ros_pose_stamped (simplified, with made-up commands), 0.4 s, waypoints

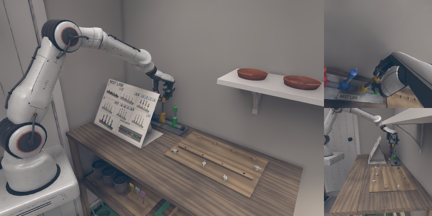R 775 203 190, 9 0 -100, 100 0 9, 24, tips 22 43 176, 35 88 177, 9 88 177, -15 60 81, -31 59 73. Base. Camera 110 -726 639, 52 74 -41, 82 -57 2
pose: {position: {x: 0.7746, y: 0.2029, z: 0.1902}, orientation: {x: 0.706, y: 0.706, z: 0.032, w: 0.034}}
gripper: {position: 0.0237}
thumb: {thumb_x: 0.0220, thumb_y: 0.0431, thumb_z: 0.1765}
index: {index_x: 0.0348, index_y: 0.0885, index_z: 0.1773}
middle: {middle_x: 0.0086, middle_y: 0.0877, middle_z: 0.1767}
ring: {ring_x: -0.0146, ring_y: 0.0600, ring_z: 0.0805}
little: {little_x: -0.0314, little_y: 0.0585, little_z: 0.0734}
base: {forward: 0.0000, left: 0.0000, turn_left: 0.000}

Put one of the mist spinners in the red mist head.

pose: {position: {x: 0.7756, y: 0.1923, z: 0.2321}, orientation: {x: 0.715, y: 0.697, z: 0.031, w: 0.032}}
gripper: {position: 0.0330}
thumb: {thumb_x: 0.0210, thumb_y: 0.0391, thumb_z: 0.1765}
index: {index_x: 0.0338, index_y: 0.0935, index_z: 0.1783}
middle: {middle_x: 0.0086, middle_y: 0.0932, middle_z: 0.1778}
ring: {ring_x: -0.0143, ring_y: 0.0571, ring_z: 0.0890}
little: {little_x: -0.0312, little_y: 0.0564, little_z: 0.0800}
base: {forward: -0.0001, left: -0.0001, turn_left: 0.000}
